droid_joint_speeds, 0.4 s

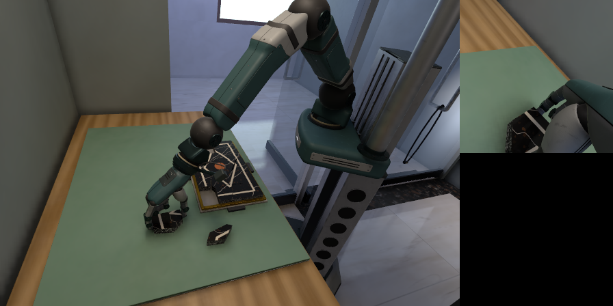R joints -50 44 95 4 6, 455 502 32, -4 4 -100, 70 71 0, 47, tips 15 4 124, 15 87 125, 6 44 64. Torso joints 629. Base. Camera 261 866 515, 13 -82 -56, -97 -23 11

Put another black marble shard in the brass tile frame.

[0.05, -0.04, 0.19, -0.30, 0.83, 0.67, 0.000, 0.000, 0.000, 0.000, 0.000, 0.000, 0.000, 0.003, -0.001, 0.000, 0.000, 0.000, 0.000]
